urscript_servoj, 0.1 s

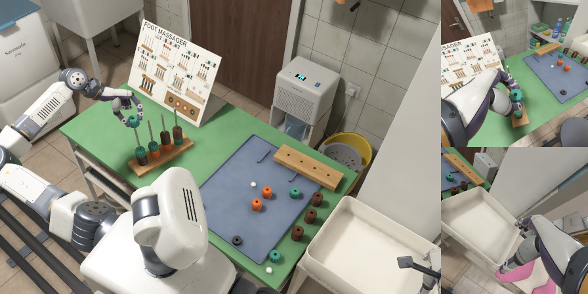R joints -33 69 76 117 86 -97 7, 354 -518 272, 0 0 -100, 100 0 0, 96, tips 15 -12 123, 21 106 124, 4 106 125, -13 107 122, -28 104 102. L joints 60 91 -46 97 124 -70 -2, 463 413 255, -15 -47 -87, -95 30 0, 28, tips 15 -24 124, 24 -67 125, 7 -68 126, -10 -42 56, -22 -42 51. Torso joints 673. Base. Camera -203 -269 1186, 57 31 -76, 48 -88 0
servoj([-0.5729, 1.2106, 1.3186, 2.0359, 1.4972, -1.6951, 0.1161]) # right
rq_move(0) # right
set_thumb([0.015, -0.012, 0.123]) # right
set_index([0.021, 0.106, 0.124]) # right
set_middle([0.004, 0.106, 0.125]) # right
set_ring([-0.013, 0.107, 0.122]) # right
set_little([-0.028, 0.104, 0.102]) # right
servoj([1.0435, 1.5827, -0.8000, 1.6916, 2.1718, -1.2297, -0.0435]) # left
rq_move(181) # left
set_thumb([0.015, -0.024, 0.124]) # left
set_index([0.024, -0.067, 0.125]) # left
set_middle([0.007, -0.068, 0.126]) # left
set_ring([-0.010, -0.042, 0.056]) # left
set_little([-0.022, -0.042, 0.051]) # left
set_torso([0.673])
set_base([0.000, 0.000, 0.0000])

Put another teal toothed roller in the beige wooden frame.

servoj([1.0289, 1.5941, -0.8124, 1.6805, 2.1844, -1.2122, -0.0695]) # left
rq_move(219) # left
set_thumb([0.016, -0.040, 0.120]) # left
set_index([0.023, -0.060, 0.124]) # left
set_middle([0.006, -0.060, 0.123]) # left
set_little([-0.021, -0.041, 0.051]) # left
